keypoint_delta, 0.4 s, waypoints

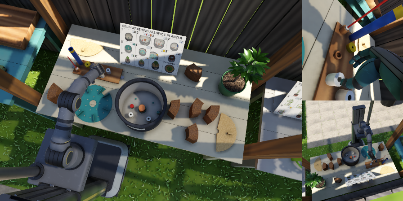R -362 1317 595, 17 98 9, -72 6 69, 41, tips 12 12 104, 18 66 105, 3 67 105. Base. Camera 1395, 0 96 28, 100 0 0

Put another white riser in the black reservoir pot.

R514529489496501504505501495t500505500i500496500m501496500 B500500500
